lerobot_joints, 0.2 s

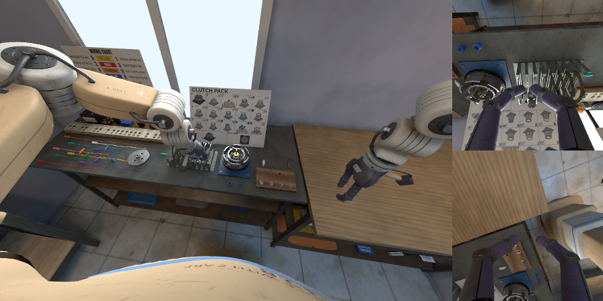R joints 111 46 -117 112 -73 8 -3, 362 -324 992, 0 0 -100, -92 39 0, 27, tips 0 -22 146, 0 22 146. L joints 100 20 -116 104 -63 -18 82, 456 178 952, 37 0 -93, 0 100 0, 8, tips 0 13 146, 0 -12 147. Torso joints 575. Base. Head 8 49. Camera 95 9 1441, 64 9 -76, 14 -99 0
{"right_j1.pos": 110.6, "right_j2.pos": 46.4, "right_j3.pos": -117.4, "right_j4.pos": 112.4, "right_j5.pos": -73.0, "right_j6.pos": 7.8, "right_j7.pos": -3.5, "right_grip.pos": 22, "right_thumb_x.pos": 0.0, "right_thumb_y.pos": -22.2, "right_thumb_z.pos": 145.8, "right_index_x.pos": 0.0, "right_index_y.pos": 21.7, "right_index_z.pos": 146.5, "left_j1.pos": 99.8, "left_j2.pos": 20.0, "left_j3.pos": -116.1, "left_j4.pos": 103.5, "left_j5.pos": -62.8, "left_j6.pos": -18.4, "left_j7.pos": 81.5, "left_grip.pos": 6, "left_thumb_x.pos": 0.0, "left_thumb_y.pos": 12.7, "left_thumb_z.pos": 145.9, "left_index_x.pos": 0.0, "left_index_y.pos": -11.7, "left_index_z.pos": 146.5, "t1.pos": 575.0, "forward.pos": 0.0, "left.pos": 0.0, "turn_left.pos": 0.0, "pan.pos": 7.9, "tilt.pos": 49.2}

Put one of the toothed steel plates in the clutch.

{"right_j1.pos": 110.8, "right_j2.pos": 46.4, "right_j3.pos": -117.3, "right_j4.pos": 112.5, "right_j5.pos": -73.1, "right_j6.pos": 8.0, "right_j7.pos": -3.4, "right_grip.pos": 22, "right_thumb_x.pos": 0.0, "right_thumb_y.pos": -21.3, "right_thumb_z.pos": 145.3, "right_index_x.pos": 0.0, "right_index_y.pos": 21.9, "right_index_z.pos": 146.3, "left_j1.pos": 95.7, "left_j2.pos": 14.8, "left_j3.pos": -120.2, "left_j4.pos": 99.2, "left_j5.pos": -56.0, "left_j6.pos": -32.6, "left_j7.pos": 81.6, "left_grip.pos": 6, "left_thumb_x.pos": 0.0, "left_thumb_y.pos": 12.7, "left_thumb_z.pos": 145.9, "left_index_x.pos": 0.0, "left_index_y.pos": -11.6, "left_index_z.pos": 146.7, "t1.pos": 574.0, "forward.pos": 0.0, "left.pos": 0.0, "turn_left.pos": 0.0, "pan.pos": 7.8, "tilt.pos": 49.3}
